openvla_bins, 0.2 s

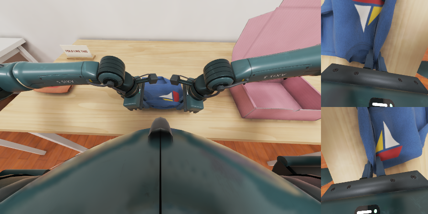R 81 -5 454, -30 36 88, 4 -92 38, 10. L -60 -12 458, 31 38 87, -3 92 -39, 9. Base. Head 0 55. Camera 1167, 0 -57 -82

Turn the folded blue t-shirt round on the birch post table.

128 128 128 127 128 128 14 128 128 128 128 128 128 12 128 128 128 128 128
